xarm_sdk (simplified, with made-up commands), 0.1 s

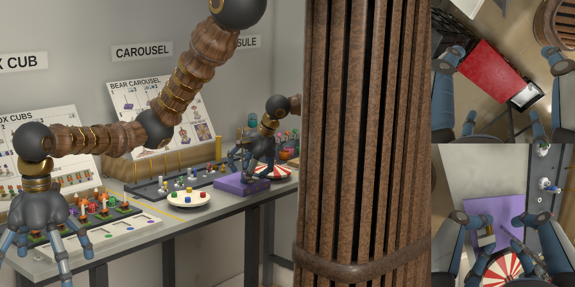R 552 -236 862, 46 8 -89, 67 -69 28, 58, tips 0 -42 179, 36 0 176, 0 36 176, -42 5 178. L 249 653 900, 0 0 -100, 0 -100 0, 195, tips 0 110 179, 110 0 179, 0 -110 179, -110 0 179. Base. Camera -886 1140 1487, 73 -63 -25, -65 -76 0
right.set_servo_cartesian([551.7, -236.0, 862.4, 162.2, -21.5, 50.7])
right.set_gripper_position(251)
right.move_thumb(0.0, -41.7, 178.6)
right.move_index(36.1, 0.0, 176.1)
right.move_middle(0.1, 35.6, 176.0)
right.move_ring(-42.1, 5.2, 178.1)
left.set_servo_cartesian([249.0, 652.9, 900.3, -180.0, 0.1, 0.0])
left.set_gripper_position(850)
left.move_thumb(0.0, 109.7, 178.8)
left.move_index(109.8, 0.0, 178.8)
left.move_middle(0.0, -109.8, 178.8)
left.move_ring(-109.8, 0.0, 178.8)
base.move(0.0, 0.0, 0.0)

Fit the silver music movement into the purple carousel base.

right.set_servo_cartesian([552.0, -235.3, 863.7, 162.1, -21.6, 50.9])
right.set_gripper_position(253)
right.move_thumb(0.0, -42.7, 178.6)
right.move_index(37.1, 0.0, 176.1)
right.move_middle(0.1, 36.6, 176.0)
right.move_ring(-43.1, 5.2, 178.1)
left.set_servo_cartesian([249.1, 652.7, 900.6, -179.9, 0.1, 0.0])
base.move(-0.1, 0.0, 0.0)
